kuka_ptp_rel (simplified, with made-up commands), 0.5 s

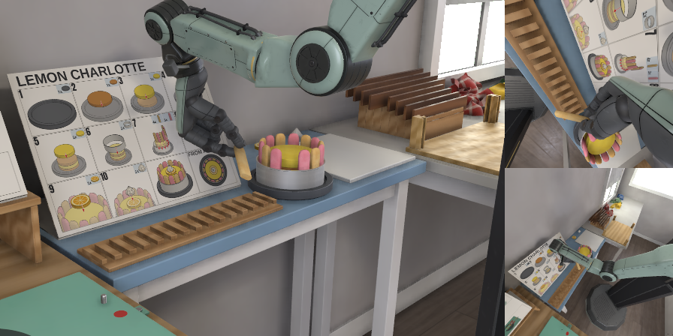R joints 54 27 75 -21 -110 -24, 295 -430 122, -75 30 -59, 39 -51 -76, 0, tips 20 41 148, 22 67 150, 8 55 76, -13 52 68. Torso joints 778. Base. Camera 589 749 486, -26 -91 -32, -96 27 2

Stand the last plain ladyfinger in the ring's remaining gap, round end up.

PTP_REL {A1 -1.10, A2 -1.89, A3 2.16, A4 -22.05, A5 -0.07, A6 15.33}
GRIP(0.0)
